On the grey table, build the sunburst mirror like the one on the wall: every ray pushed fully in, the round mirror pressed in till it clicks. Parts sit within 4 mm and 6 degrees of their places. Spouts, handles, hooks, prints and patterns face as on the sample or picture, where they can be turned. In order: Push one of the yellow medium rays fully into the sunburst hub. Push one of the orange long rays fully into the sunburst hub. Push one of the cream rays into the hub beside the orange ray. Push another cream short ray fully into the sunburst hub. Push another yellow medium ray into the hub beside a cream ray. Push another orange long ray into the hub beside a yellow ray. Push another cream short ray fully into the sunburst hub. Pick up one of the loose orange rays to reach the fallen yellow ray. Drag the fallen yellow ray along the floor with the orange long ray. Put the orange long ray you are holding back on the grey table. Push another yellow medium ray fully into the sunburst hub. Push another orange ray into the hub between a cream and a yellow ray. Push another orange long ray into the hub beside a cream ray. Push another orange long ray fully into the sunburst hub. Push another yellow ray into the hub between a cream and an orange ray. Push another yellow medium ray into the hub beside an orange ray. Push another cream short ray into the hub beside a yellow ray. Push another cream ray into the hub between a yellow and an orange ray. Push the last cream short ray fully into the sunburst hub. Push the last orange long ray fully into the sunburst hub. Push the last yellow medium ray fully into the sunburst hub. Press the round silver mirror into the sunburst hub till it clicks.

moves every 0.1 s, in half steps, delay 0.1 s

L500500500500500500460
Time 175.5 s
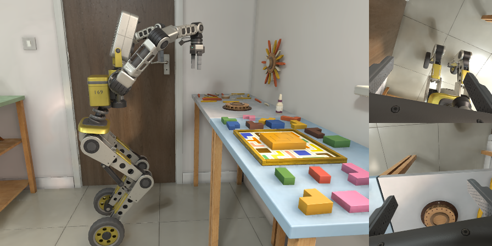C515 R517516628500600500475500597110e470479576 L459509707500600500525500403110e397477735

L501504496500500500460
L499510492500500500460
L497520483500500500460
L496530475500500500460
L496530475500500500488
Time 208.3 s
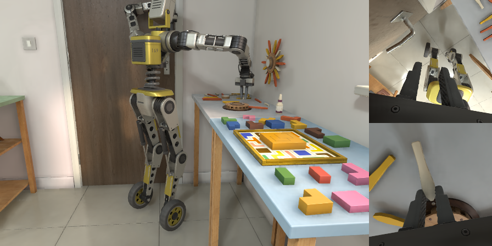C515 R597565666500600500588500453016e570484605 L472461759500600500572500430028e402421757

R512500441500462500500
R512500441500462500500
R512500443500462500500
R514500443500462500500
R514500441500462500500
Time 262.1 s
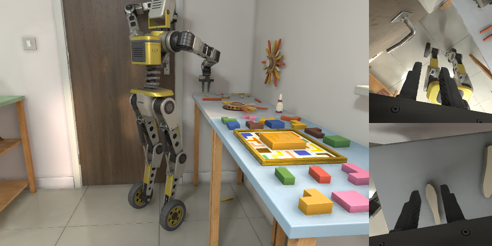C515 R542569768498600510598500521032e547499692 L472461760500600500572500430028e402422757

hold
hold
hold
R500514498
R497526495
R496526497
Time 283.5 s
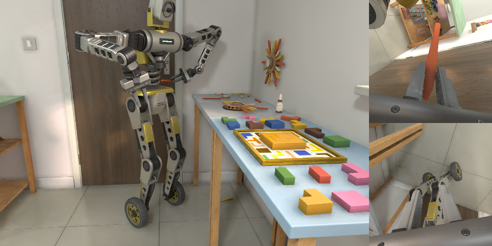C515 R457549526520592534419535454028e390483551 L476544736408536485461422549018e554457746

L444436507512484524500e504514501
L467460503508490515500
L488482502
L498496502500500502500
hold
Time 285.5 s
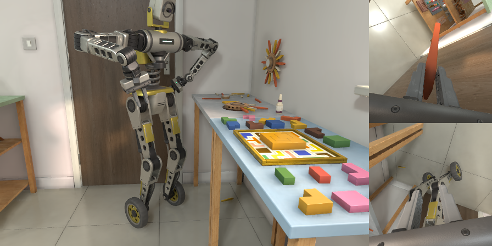C515 R457549526520592534419535454028e390483551 L463570743417554485452448571018e549481755

L521574481483508471500
L524574480483508471500
L524570478485508471500
L527568474485508469500
L531566473487506469500
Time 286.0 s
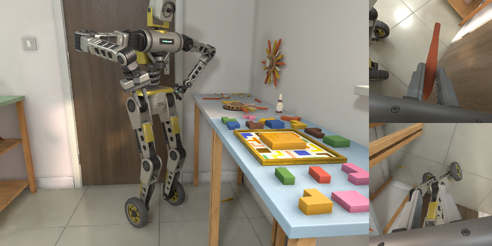C515 R457549526520592534419535454028e390483551 L469591737433572480448474582018e545492757

L533564475487506469500
L533560473487504467500
L535556473489504468500
L537554474491504468500
L544554469492502466500
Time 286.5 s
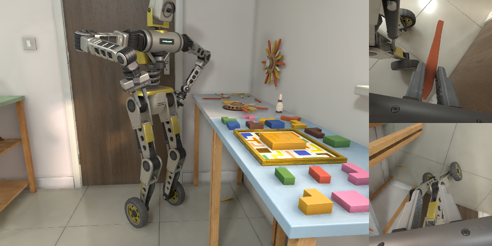C515 R457549526520592534419535454028e390483551 L477607730454585474450499586018e536499760

L546550467493500466500
L548544466493496468500
L542532469494492475500
L533520473497490483500
L506506487
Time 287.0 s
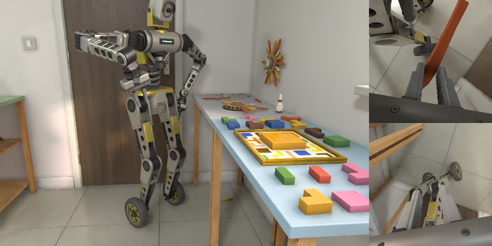C515 R457549526520592534419535454028e390483551 L487619725478593470456518588019e528506762

hold
hold
L493498507502498500500
L486494522506502499500
L476486547514506500500
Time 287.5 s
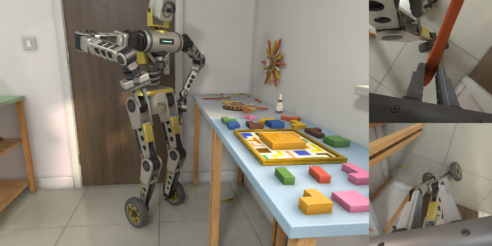C515 R457549526520592534419535454028e390483551 L488620724481593470455519587018e527506762

L474478569521508497500
L476466583523512494500
L478454592526516492500
L496440586526518488500
L514428573523518482500
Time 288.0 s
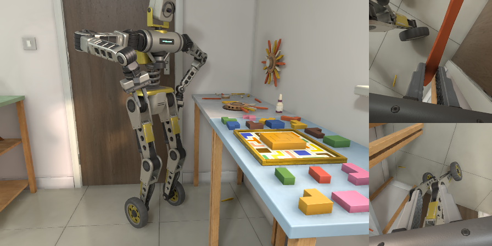C515 R457549526520592534419535454028e390483551 L482613743483598489463504593018e531500763

L533420554516518476500
L551416537511518473500e550452482
L564416519507518473500e553458472
L573420502505518472500
L574424492500516474500
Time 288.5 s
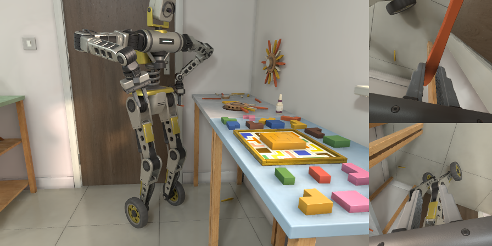C515 R457549526520592534419535454028e390483551 L492591756504600505480496598018e543488759

L571430486498514473500
L564442482498512477500
L551454484499508482500
L535470488498506488500
L528486492498504489500
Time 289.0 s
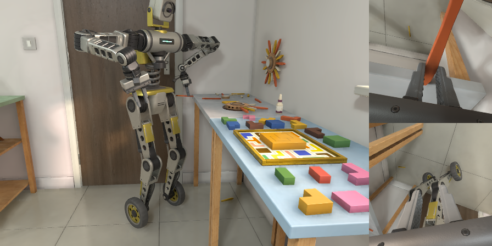C515 R457549526520592534419535454028e390483551 L508574753524597504490498600018e553476752

L521510493
L517528495
L517534497
L517532497
L517528495
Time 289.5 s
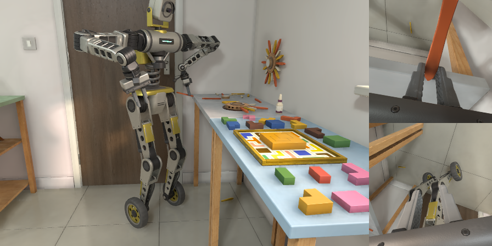C515 R457549526521592534419536454028e390483551 L510574752527596504491498600018e552476752

L519526495
L523524496
L525522496
L527520496
L525518496
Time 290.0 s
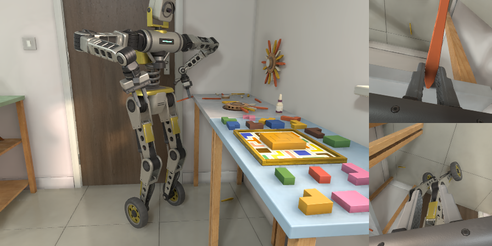C515 R457549526521592534419535454028e390483551 L511579752526596504491499600018e551479753

L513516496
L488514496
L464524496
L452536496
L454542496
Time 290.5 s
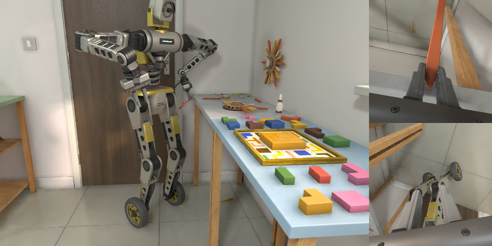C515 R457549526520592534419535454028e390483551 L510584752529596503492500600017e547483756

L462540496
L480524497
L494508499
hold
hold
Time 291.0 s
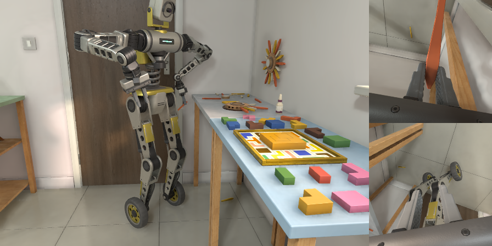C515 R457549526520592534419535454028e390483551 L502591751529596503492499600017e540492760

L499504496
L498516486496494499500
L495538469494486497500
L492558450490476496500
L491570436488470498500
